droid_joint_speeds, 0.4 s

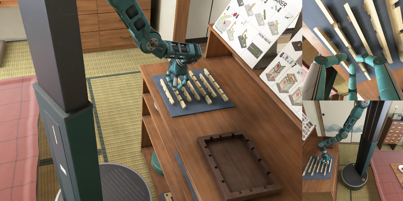R joints 13 22 49 38 -86 65, 462 -16 817, -1 0 -100, 7 -100 0, 25, tips 0 -26 151, 15 9 150, -16 9 150. Torso joints 833. Base. Camera -449 -806 1724, 53 56 -64, 75 -66 4

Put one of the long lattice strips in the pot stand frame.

[0.00, 0.06, -0.21, 0.03, 0.12, -0.10, 0.82, 0.000, 0.011, -0.002, -0.014, -0.010, -0.001, 0.014, -0.010, -0.001, 0.000, 0.000, 0.000, 0.000]
